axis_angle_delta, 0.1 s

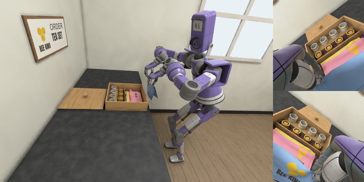R 456 -105 200, 0 0 -100, 100 0 0, 0, tips 15 39 124, 21 52 126, 3 48 125, -13 48 122. L 456 82 199, 0 1 -100, -100 0 0, 0, tips 18 -48 123, 21 -61 125, 4 -51 125, -13 -52 122. Base. Camera 714 968 648, -13 -86 -49, -99 10 10

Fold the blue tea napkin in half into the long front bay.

right position: 0.6 0.1 -2.2; rotation: -1.00 0.00 -0.03 0.4; thumb: 0.1 1.3 -0.5; index: -0.1 -1.0 -0.4; middle: 0.1 -0.5 -0.3; ring: 0.0 0.1 0.0
left position: 0.6 0.0 -2.2; rotation: -0.61 -0.79 -0.04 0.1; thumb: -0.1 -0.9 -0.4; index: 0.0 0.5 -0.2; middle: 0.1 0.5 -0.2; ring: 0.0 0.0 0.0
base: 0.0 0.0 0.0
